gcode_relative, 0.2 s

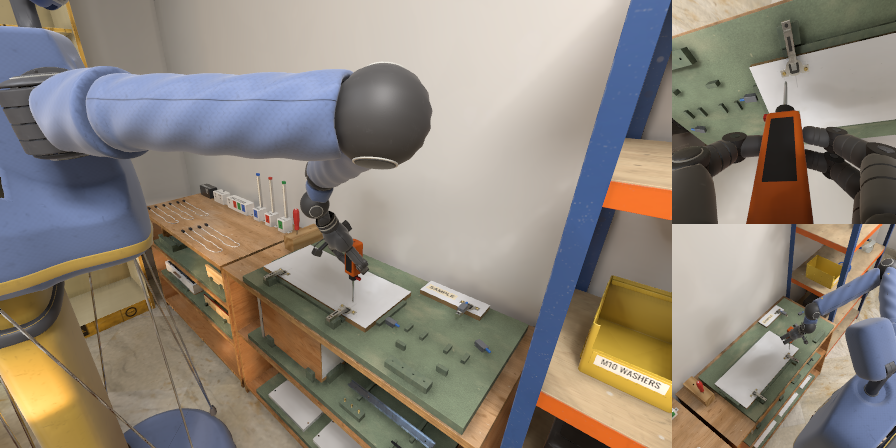R 676 -306 222, 51 -2 -86, 7 100 2, 36, tips 0 -29 158, 15 28 160, -15 31 160. Base. Camera 133 -1008 751, 51 76 -40, 83 -56 -1

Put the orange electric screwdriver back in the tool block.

G91 G1 X10.1 Y28.1 Z11.8 A0.1 B-0.2 C0.0 S21.4
M100 (base) 0.1 0.1 0.0
